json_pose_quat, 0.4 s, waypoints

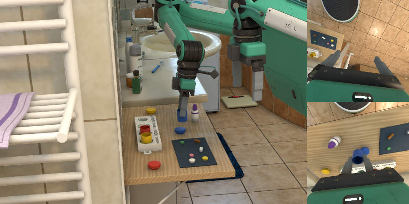R 455 -112 70, 16 -3 -99, 16 99 -1, 34. L 418 341 280, 0 0 -100, 0 100 0, 110. Camera 893 1429 661, -20 -92 -33, -97 23 -5
{"right": {"position": [0.455, -0.112, 0.070], "rotation": [0.080, 0.079, 0.994, -0.009], "gripper": 0.034}, "left": {"position": [0.418, 0.341, 0.280], "rotation": [0.001, 0.001, -1.000, 0.000], "gripper": 0.110}}

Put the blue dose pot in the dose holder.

{"right": {"position": [0.548, -0.129, 0.075], "rotation": [0.083, 0.078, 0.993, -0.009], "gripper": 0.030}, "left": {"position": [0.419, 0.342, 0.280]}}
